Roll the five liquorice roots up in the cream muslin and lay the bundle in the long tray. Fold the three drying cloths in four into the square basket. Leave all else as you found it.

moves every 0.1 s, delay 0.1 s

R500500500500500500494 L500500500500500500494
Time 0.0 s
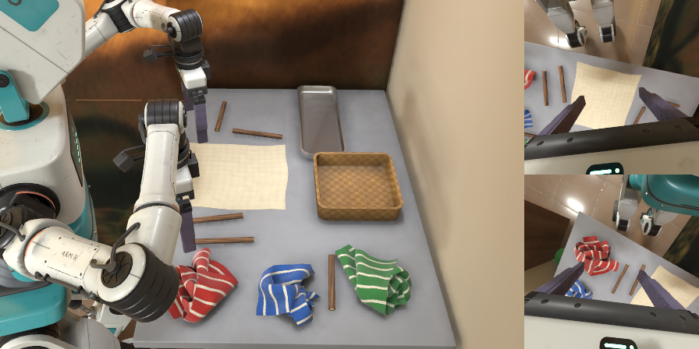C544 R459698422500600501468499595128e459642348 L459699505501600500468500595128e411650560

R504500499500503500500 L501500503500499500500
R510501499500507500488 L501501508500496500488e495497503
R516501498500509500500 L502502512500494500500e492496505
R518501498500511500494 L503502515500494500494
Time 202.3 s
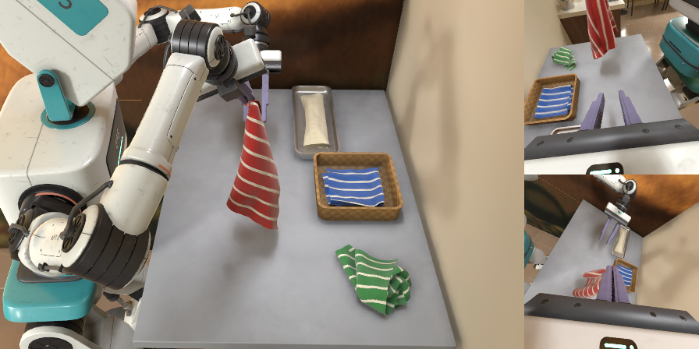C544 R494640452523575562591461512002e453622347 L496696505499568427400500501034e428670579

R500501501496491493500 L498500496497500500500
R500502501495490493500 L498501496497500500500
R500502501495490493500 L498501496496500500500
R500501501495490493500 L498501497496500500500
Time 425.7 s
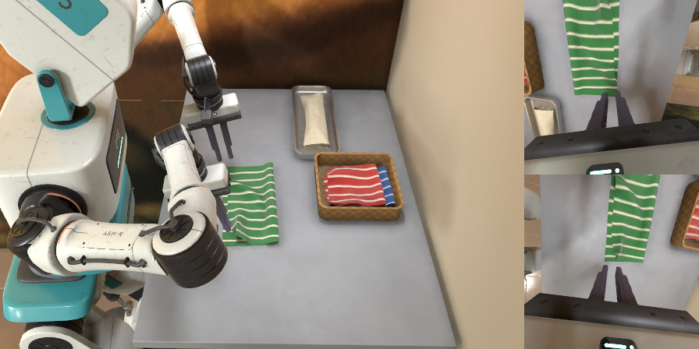C544 R478718436527596505596473499019e475642360 L477721499515599504404516478018e440638564

R505492485500500502500 L506500490498485500534
R506493484501500502500 L506500490498485501500
R506493484 L506499489497485502500e508494489
R505492484500500501500 L506499489497484501500
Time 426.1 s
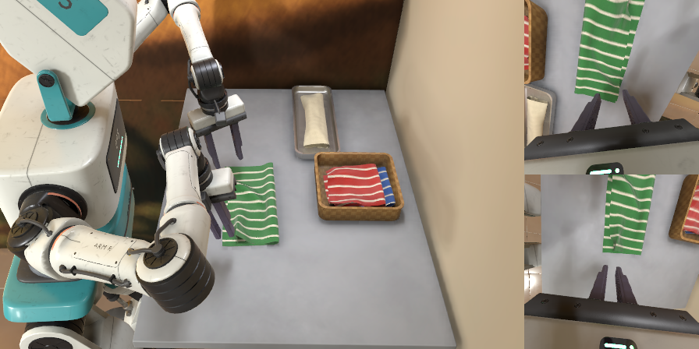C544 R481715429525597507597475499019e470643350 L479721495513599504411513457052e444637560

R505491484500500502500 L507500489498484501500
R505492483501500502500 L507500488498484501500
R506492483501500502500 L507500488498483501500
R505492484e487501484 L506500488498483501500
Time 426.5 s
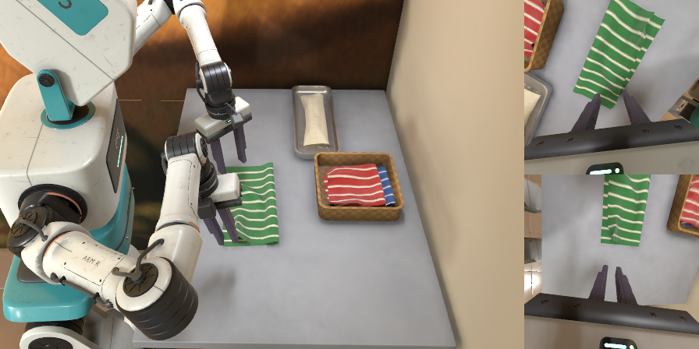C544 R483711421522597508597478499019e464645340 L482720489510599503426509433052e449634554

R506492485500500501500 L506501489498484501500
R505493486501499502500 L507502489498484501500
R505493486 L507503488498483502500
R505494486500500501500 L506504488498484502500
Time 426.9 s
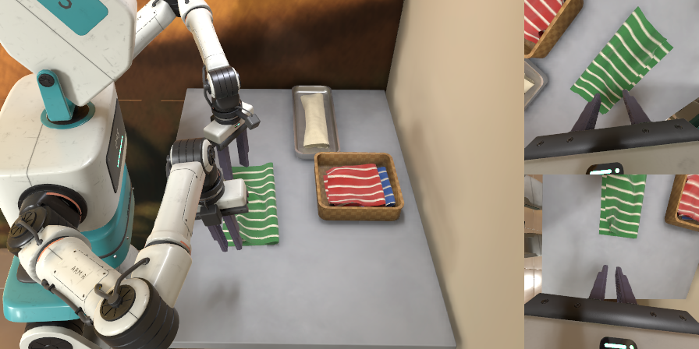C544 R485708415520597509598480499019e460646335 L485721484507600502443506418052e451634550

R505494487500500501500 L506505489499484501500
R504494489500500501500 L506506490499485501500
R503495490501500501500 L506506490499485501500e506498488
R503496492 L506506491499486501500
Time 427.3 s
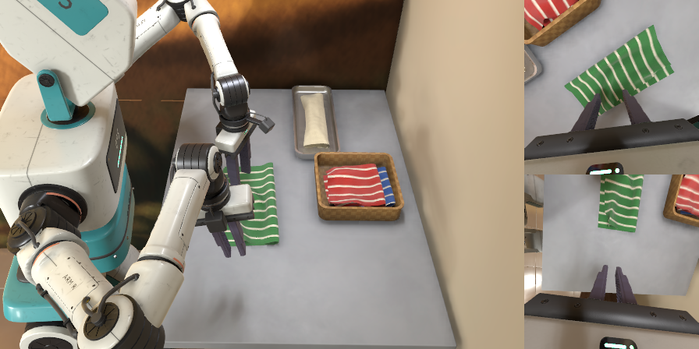C544 R487705409519598510598481499019e456648331 L487723479504600502464503407052e455634544

R502496493500500501500 L505505491499487501500
R501498496 L505505491499488501500
L505506492499488501500
R500500500 L504505493499489501500
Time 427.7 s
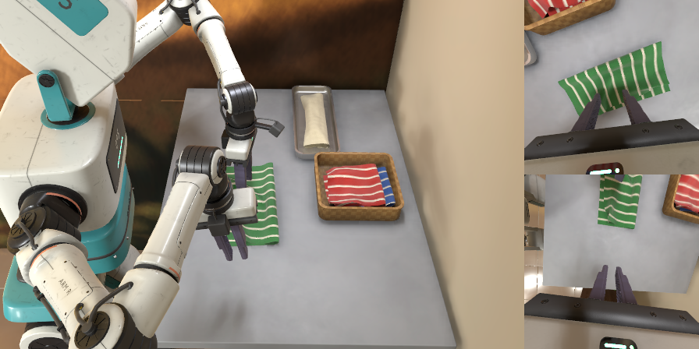C544 R488703407517598511598483499019e454649329 L490725475502600501484501401052e458634539

L503504494500491501500
L503504494500492501500
L503503495500493500500
hold
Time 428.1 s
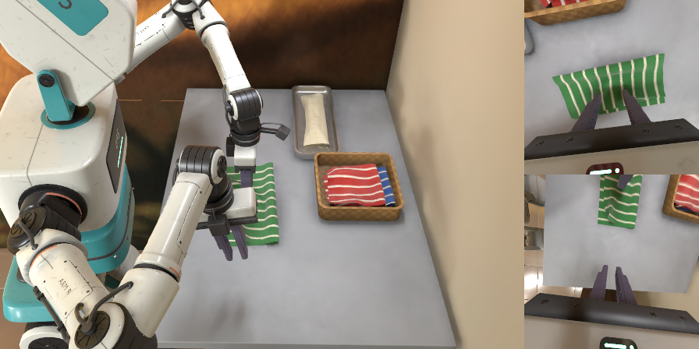C544 R488703407517598510598483499019e454649329 L491728472500600501499501400052e460635536

R500500500 L500500499500499500500
L500500500
hold
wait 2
L500506499
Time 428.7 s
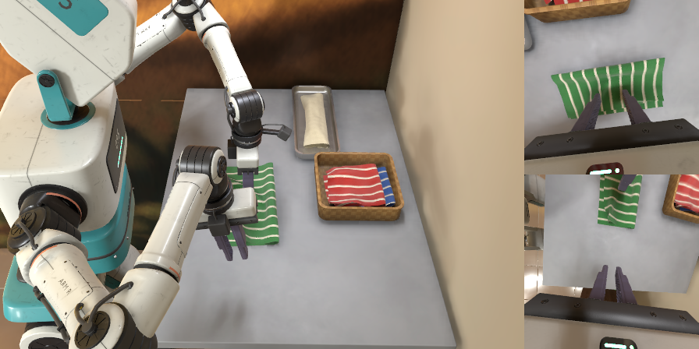C544 R488703407517598510598483499019e454649329 L492728472500600501503501400052e460635535

L501513499
L501515499
L500513499
L500509499
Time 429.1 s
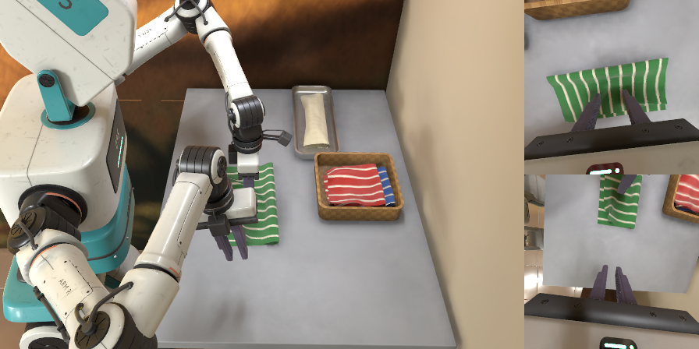C544 R488704407517598510598483499019e454649329 L492732471500600501503501400052e462637534

L500506500
L500504500
L500503500
hold
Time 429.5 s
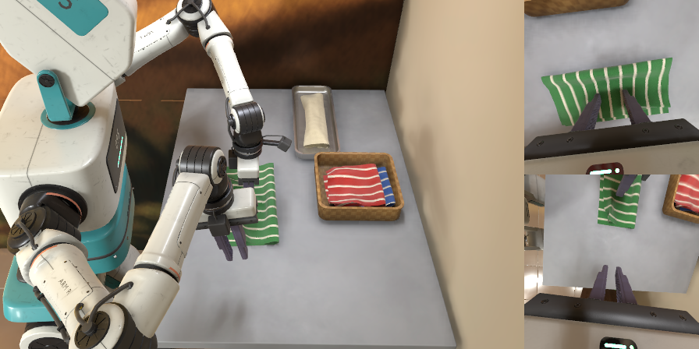C544 R488703407517598510598483499019e454649329 L492735471500600500503500400052e463639534

L500501500500500500496
hold
L500501500500500500495
hold
hold
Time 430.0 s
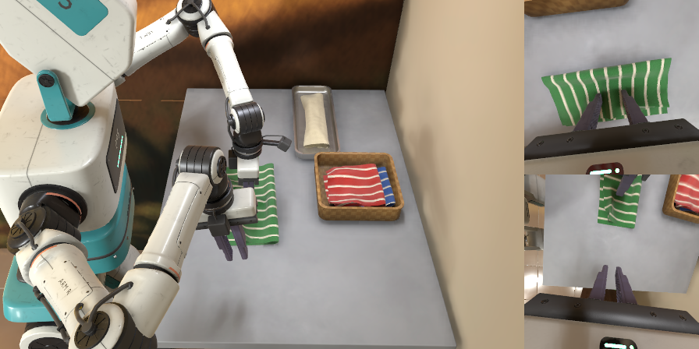C544 R488704407517598510598483499019e454649329 L492735471500600500503500400047e463639534

hold
L500501501500500500497
hold
hold
L500501500500500500495
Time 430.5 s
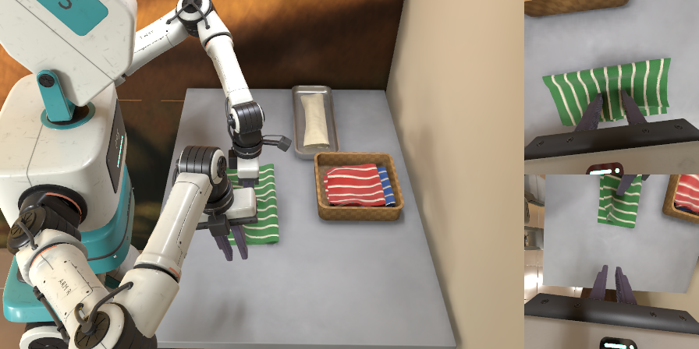C544 R488703406517598510598483499019e454649329 L492735471500600500503500400044e463639534

hold
L500501500500500500496
hold
L500501500500500501496
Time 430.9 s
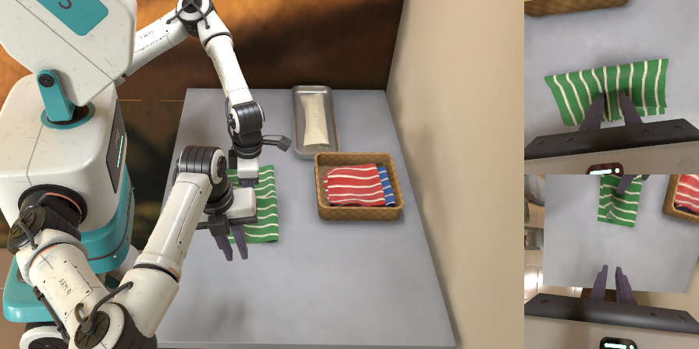C544 R488703407517598510598483499019e454649329 L492735471500600500503500400035e463639534

hold
hold
hold
L500501500500500500496
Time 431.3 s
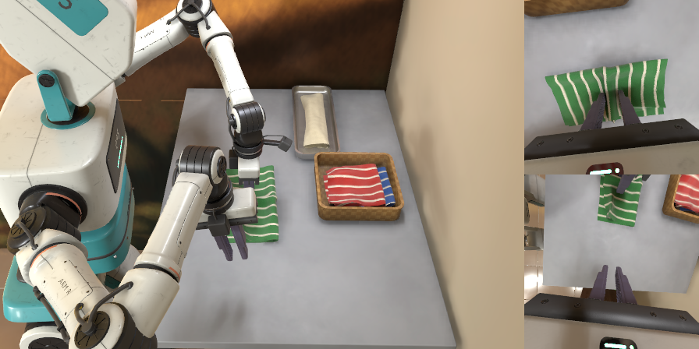C544 R488703407517598510598483499019e454649329 L492735471500600500503500400031e463639534

hold
hold
hold
L500501501500500500496
hold
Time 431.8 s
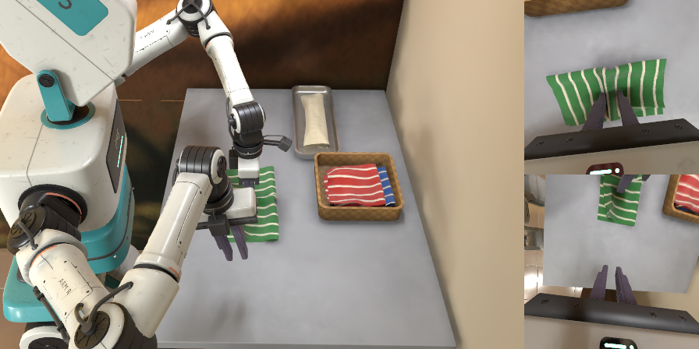C544 R488703407517598510598483499019e454649329 L492735471500600500503500400028e463639534

hold
hold
L499501500500500500496
hold
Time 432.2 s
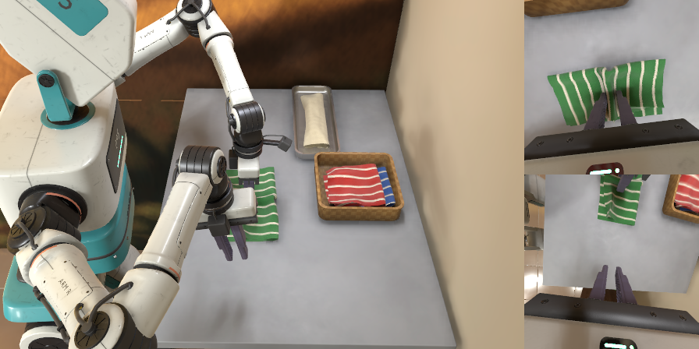C544 R488703406517598510598483499019e454649329 L492735471500600500502500400020e463639534

hold
hold
L500501500500500500495
hold
hold
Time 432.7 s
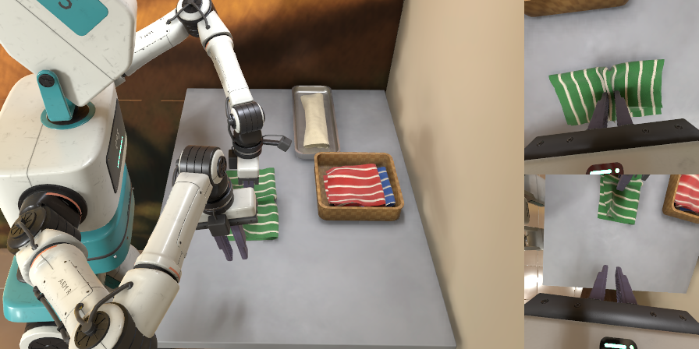C544 R488703407517598510598483499019e454649329 L492735471500600500502500400015e463639534

hold
L500501500500500500496
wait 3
L500501500500500500496
hold
hold
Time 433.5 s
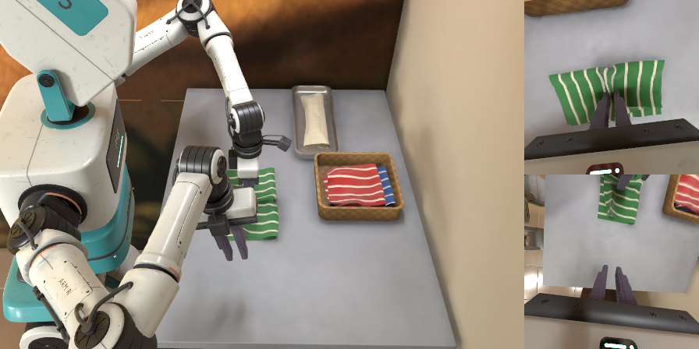C544 R488703407517598510598483499019e454649329 L492735471500600500502500400012e463639534

hold
L500501500500500500494
L500501500500500500494
L500501500500500500495
L500501500500500500495
L500501500500500500495
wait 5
L500499500500500500510
